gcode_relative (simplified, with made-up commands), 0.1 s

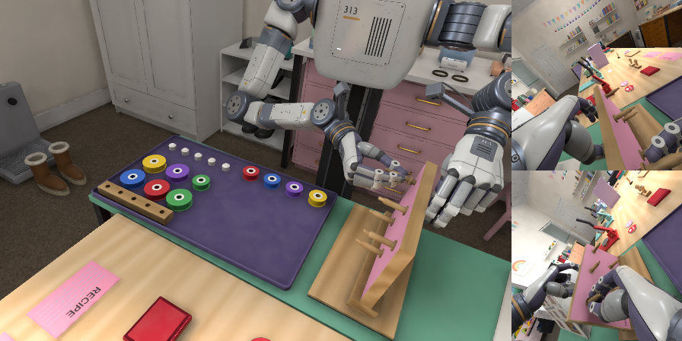R 502 172 154, 16 99 -2, 95 -16 -26, 0, tips 16 37 125, 23 56 126, 6 47 124, -10 42 60, -21 40 55. L 587 237 163, 28 -16 -95, -96 4 -29, 46, tips 15 -16 124, 24 -77 126, 7 -77 125, -10 -40 66, -21 -39 59. Base. Camera 1086 122 535, -73 -31 -60, -43 90 6

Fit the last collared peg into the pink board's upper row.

T1 G91 G1 X0.3 Y1.6 Z-0.7
T1 M100 (index) 0.3 1.8 0.4
T2 G91 G1 X0.0 Y0.0 Z0.0 A0.0 B0.0 C0.0 S46.1
T2 M100 (index) 1.3 0.0 0.0
